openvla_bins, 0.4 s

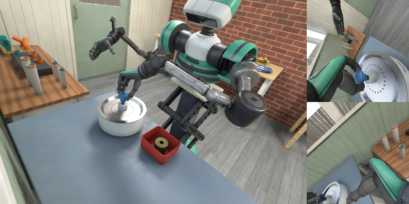R -279 -264 878, 21 84 -50, -98 17 -13, 96, tips 15 -12 123, 21 106 124, 4 106 125, -13 107 122, -28 104 102. L -126 -34 704, -47 85 23, 64 51 -57, 38, tips 14 -18 124, 24 -70 125, 6 -72 125, -10 -43 56, -22 -42 51. Camera 533, 16 -82 -55

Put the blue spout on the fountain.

128 128 128 128 128 128 255 128 128 128 128 128 128 128 128 128 128 128 128 128 128 128 128 129 129 128 128 128 62 128 128 128 128 128 128 128 128 128 128 128 128 128 128 128
